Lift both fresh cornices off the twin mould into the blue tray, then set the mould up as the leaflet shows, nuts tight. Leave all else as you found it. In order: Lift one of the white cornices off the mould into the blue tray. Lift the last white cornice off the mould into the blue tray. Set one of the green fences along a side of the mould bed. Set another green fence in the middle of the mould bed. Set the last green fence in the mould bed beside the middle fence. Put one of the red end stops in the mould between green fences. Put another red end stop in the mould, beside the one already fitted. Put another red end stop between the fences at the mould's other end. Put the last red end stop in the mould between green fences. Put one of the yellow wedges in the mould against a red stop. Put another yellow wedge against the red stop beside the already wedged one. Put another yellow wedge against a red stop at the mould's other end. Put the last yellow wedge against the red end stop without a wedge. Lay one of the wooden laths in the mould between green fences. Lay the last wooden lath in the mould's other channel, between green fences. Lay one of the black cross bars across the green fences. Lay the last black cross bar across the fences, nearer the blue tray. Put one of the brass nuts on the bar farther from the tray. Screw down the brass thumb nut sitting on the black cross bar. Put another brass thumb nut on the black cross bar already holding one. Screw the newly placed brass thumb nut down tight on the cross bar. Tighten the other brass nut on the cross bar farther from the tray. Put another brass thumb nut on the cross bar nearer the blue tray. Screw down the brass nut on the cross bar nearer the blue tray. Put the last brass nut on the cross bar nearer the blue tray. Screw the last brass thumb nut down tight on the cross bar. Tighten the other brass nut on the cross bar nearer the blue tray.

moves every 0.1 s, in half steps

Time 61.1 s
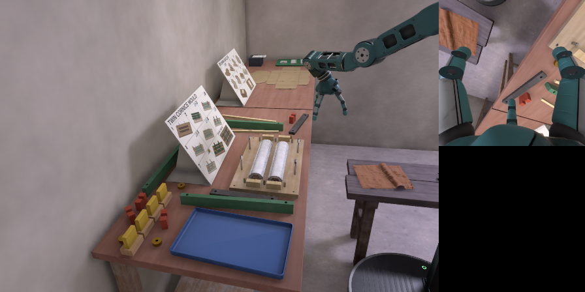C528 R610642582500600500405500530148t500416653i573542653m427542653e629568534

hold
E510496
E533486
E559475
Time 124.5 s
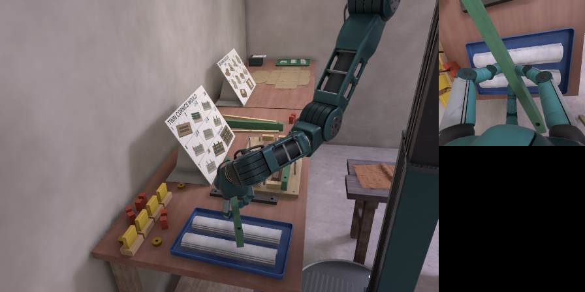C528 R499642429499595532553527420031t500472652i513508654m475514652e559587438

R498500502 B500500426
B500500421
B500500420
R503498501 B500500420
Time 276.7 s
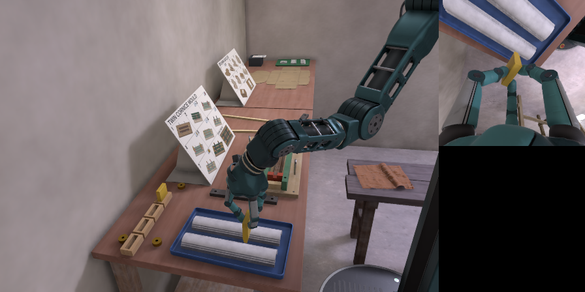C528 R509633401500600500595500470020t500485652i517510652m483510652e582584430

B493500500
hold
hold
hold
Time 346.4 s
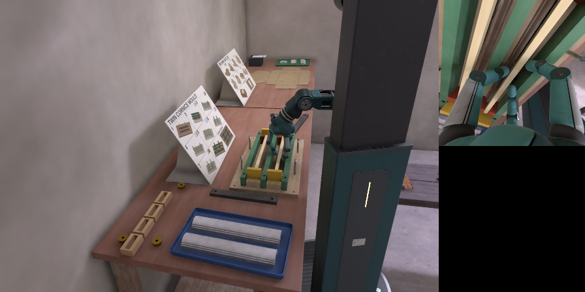C528 R549659526494600501596506473042t500486653i532518653m468518653e635598518

Ri497498502m503498502
Ri495497501m505497500
Ri494497498m505497497
hold
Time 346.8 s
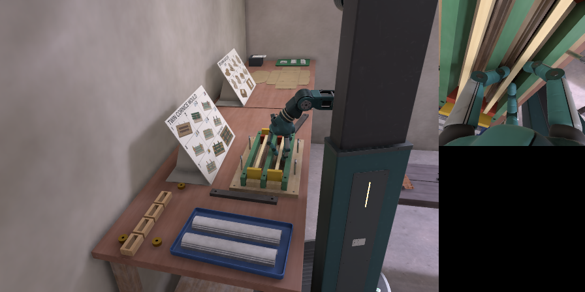C528 R549660526494600501596506473033t500486653i527515654m474515653e635598518

Ri505503497m497501498
R500498500t500490499i495497499m505497500
R500494500t500484499i499500500m500500501
R500488500t500480499i503502500m497502500
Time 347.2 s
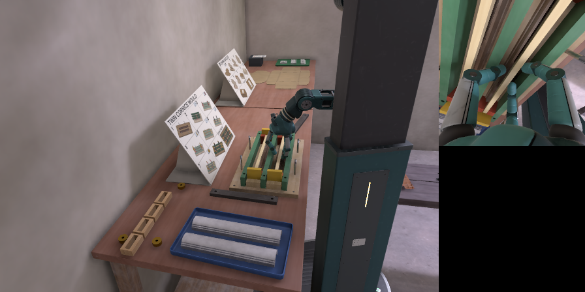C528 R550659526494600501596505473037t500477652i525514652m475514653e636598518

R499476501t500480500i510506501m489506500
R497464503499502501500t500474500i515508500m485508500
R499460507499506501500t500475500
R504462516499514499500t500491500i507504500
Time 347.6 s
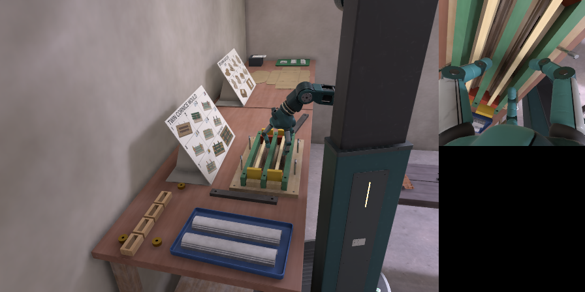C528 R550652527494600500595506470076t500449652i538522652m462522653e636598518

R510470527499524499500t500501500
R517478537499532499500
R520486542499536499500t500503500
R520488545499540499500
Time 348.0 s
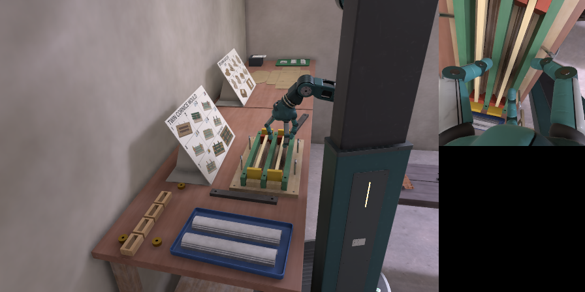C528 R553648534495600500586504449076t500453652i540523653m460523653e636598514

R519490544499540499500
R519494544499540499500
R519498544499540499500
R520500545499540499500
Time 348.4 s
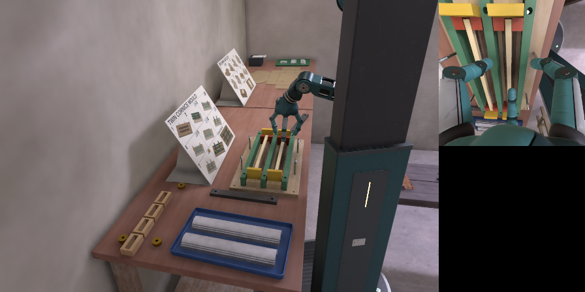C528 R557647543495600499568503426076t500453652i540523653m460523653e634598509

R520500545500540500500
R520502545500540500500
R520502545499540499500
R520502545499540499500
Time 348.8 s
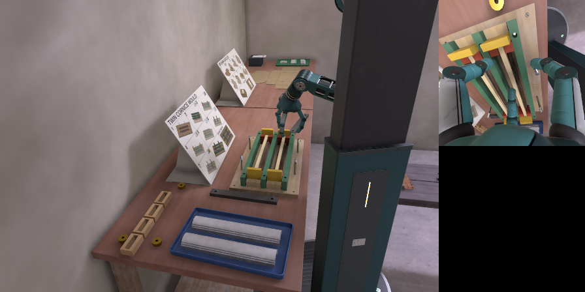C528 R561647553495600499544502410076t500453652i540523653m460523653e630599505

R520502545500540497500
R521502547500540497500
R521500549499540499500
R521500549499540499500
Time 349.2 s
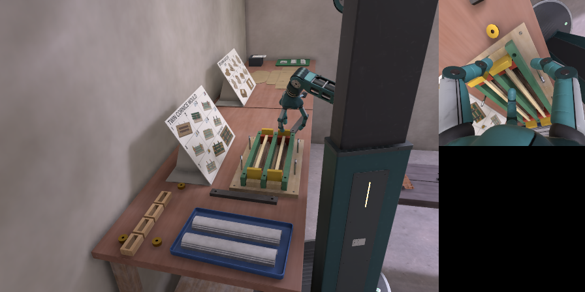C528 R565647561496600500520500402076t500453652i540523653m460523653e623601505

R523502551500540497500
R523502551500538497500
R524502555499538499500
R524506555499540499500
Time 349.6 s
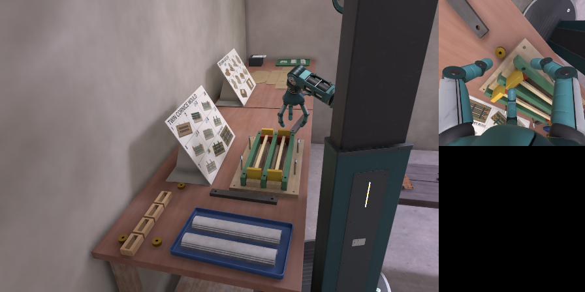C528 R571648573497600499488499401076t500453652i540523653m460523653e615603507

R524512558500540497500
R526516559500540497500
R527520561501540499500
R529522562501540499500
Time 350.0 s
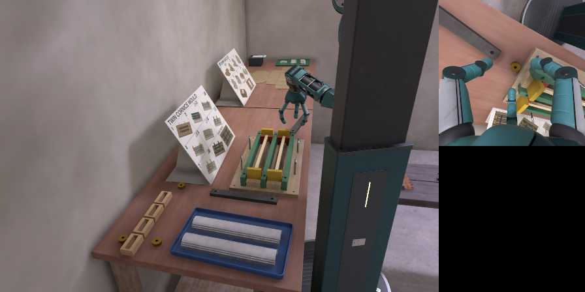C528 R575651584497600500463499407076t500453652i540523653m460523653e607604514

R529526565500540497500
R530526569499540499500
R531526571500540497500
R533528572500540497500
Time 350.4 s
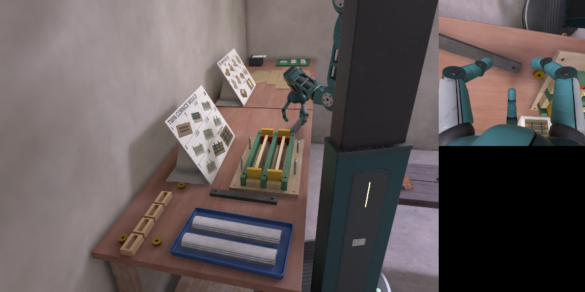C528 R582656598498600499438499421076t500453652i540523653m460523653e601604525

R533528575500540497500
R533528575501538499500
R531526571501536499500
R527524561501530499500
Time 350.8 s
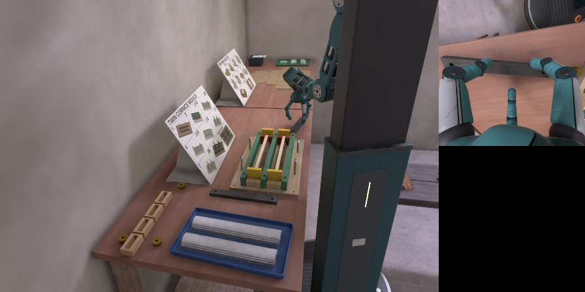C528 R589662613499600499419499441076t500453652i540523653m460523653e596602541

R520516542501520499500
R511508523501510499500
hold
hold
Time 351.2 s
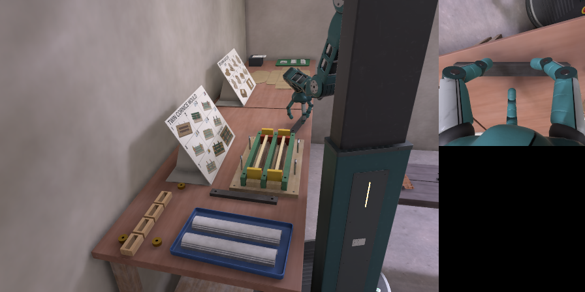C528 R591665620500600500414500450076t500453652i540523653m460523653e595599548

hold
hold
hold
R499504501
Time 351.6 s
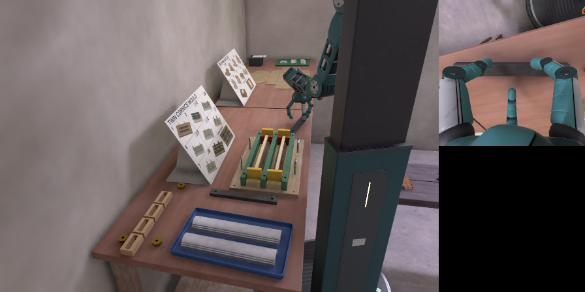C528 R591665619500600500414500449076t500453652i540523653m460523653e595599547

R499506501
R499512501
R497518500
R497522500
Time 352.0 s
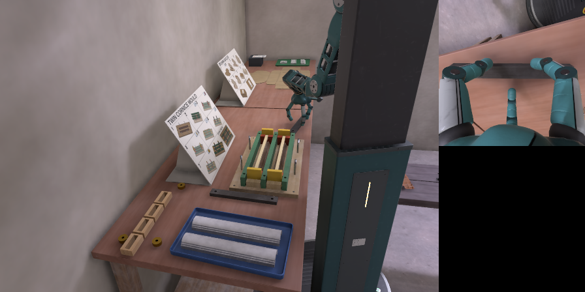C528 R591668619500600500414500449076t500453652i540523653m460523653e595599548

R499522501
R500516500
R500508500
R500504500
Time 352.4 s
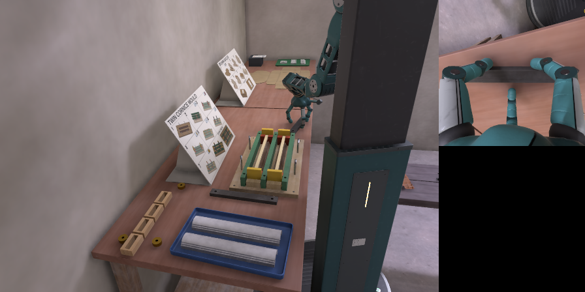C528 R591671619500600500414500449076t500453652i540523653m460523653e595599549

hold
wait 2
Rt500512500i490494500m511493501
Rm510494502
Rm510494501
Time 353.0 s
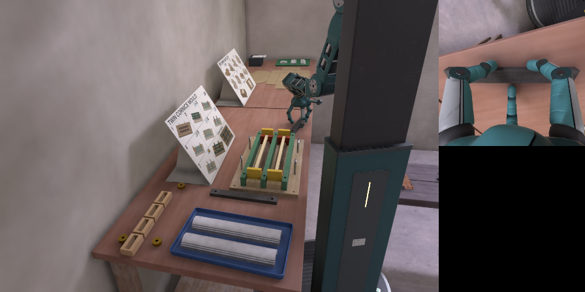C528 R591671620500600500414500449058t500463652i532519653m468518654e594599549

Rt500504500m512493500
Ri499499500m513493499
Rm511493499
Rm509495498
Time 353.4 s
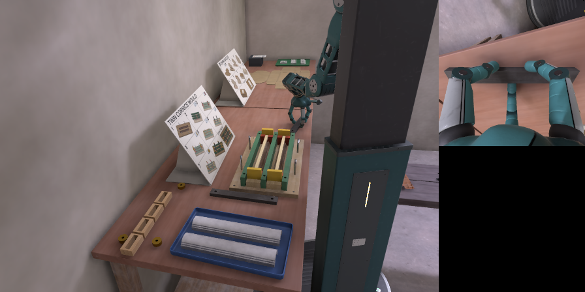C528 R591671620500600500414500449048t500465652i531518653m478513654e594599549

Rm512493496
Ri499499499m512493496
Rt500501500
Rt500502500i498499499
Ri497498499
Rt500503500i496498499
R500496500
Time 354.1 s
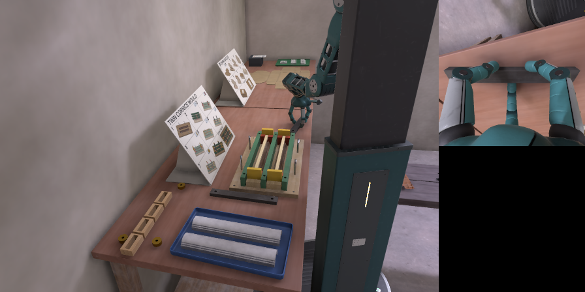C528 R591671620500600500414500449047t500465653i531518652m479512654e594599549

R499488499
R497476494500496500500
R493464487499490499500
R484460473499480499500
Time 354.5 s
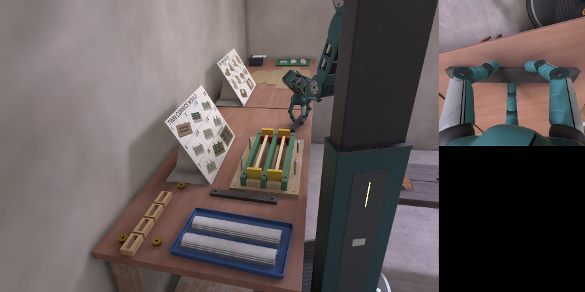C528 R590667619500600500415500448047t500465653i531518652m479512655e595600546

R474460461500472500500
R470464451499466501500
R467464448499462501500
R467466448500460500500
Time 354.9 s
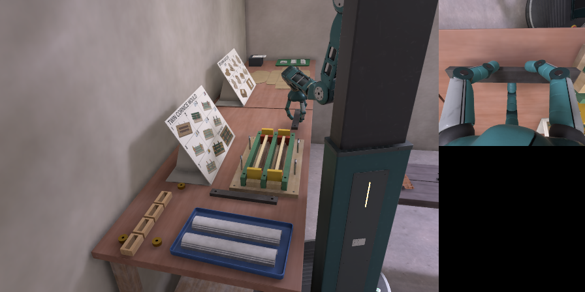C528 R584658609500600500430500429047t500465653i531518652m479512655e597603536

R467466448500460500500
R467470448499462501500
R467472448499462501500
R466476446500462500500
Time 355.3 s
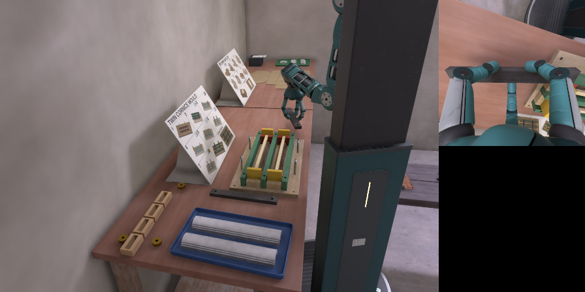C528 R578652600500600500449500414047t500465653i531518652m479512655e600604526

R466478446500460500500
R466480446499460501500
R467482448499462501500
R467488448499462501500
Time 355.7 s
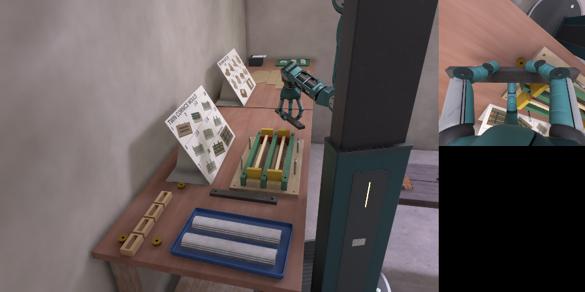C528 R570647587500600500479500402047t500465653i531518652m479512655e604605518

R467492448500462500500
R467496448500462500500
R467496448499460501500
R467498448499460501500
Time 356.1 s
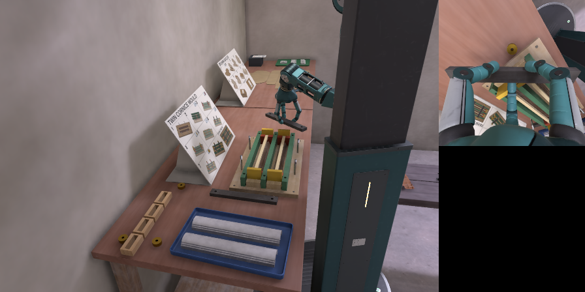C528 R564646578501600501503501400047t500465653i531518652m479512655e610604513

R466498446499462501500
R466498446499462501500
R467498448499462501500
R467498448500460500500
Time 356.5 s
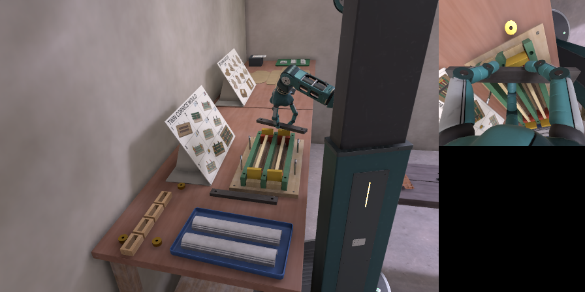C528 R556646565500600500534500406047t500465653i531518652m479512655e615603511

R466498446500460500500
R466498446499462501500
R469500449499464501500
R472502455499466501500
